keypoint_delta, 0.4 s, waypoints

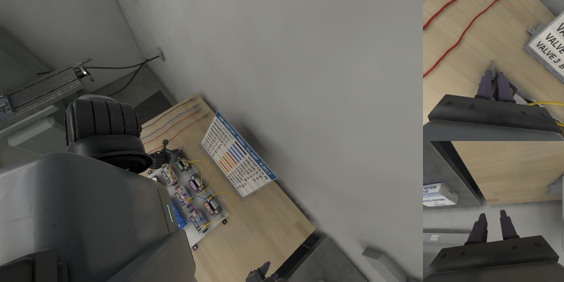R 233 749 -260, 63 73 26, -53 16 83, 31. L -209 928 287, 37 79 49, 89 -15 -43, 15. Base. Head 68 69. Camera 965, 0 93 36, 100 0 0

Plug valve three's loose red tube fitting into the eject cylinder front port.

R500499500 L500510502481503512507497499 B500500500 E500500
